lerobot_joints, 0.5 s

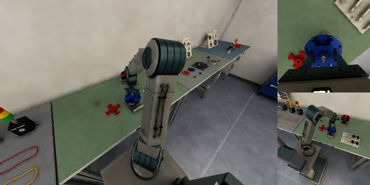R joints 59 17 39 117 -14 50 33, 438 -176 106, 1 0 -100, -71 -71 0, 66. Torso joints 467. Base. Camera -10 100 634, 58 -44 -69, -60 -80 0
{"j1.pos": 58.8, "j2.pos": 16.6, "j3.pos": 39.0, "j4.pos": 117.3, "j5.pos": -13.5, "j6.pos": 50.1, "j7.pos": 32.7, "grip.pos": 60, "t1.pos": 467.4, "forward.pos": 0.0, "left.pos": 0.0, "turn_left.pos": 0.0}

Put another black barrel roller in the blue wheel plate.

{"j1.pos": 58.8, "j2.pos": 16.6, "j3.pos": 39.1, "j4.pos": 117.7, "j5.pos": -13.5, "j6.pos": 49.8, "j7.pos": 32.5, "grip.pos": 70, "t1.pos": 467.3, "forward.pos": -0.1, "left.pos": 0.0, "turn_left.pos": 0.0}
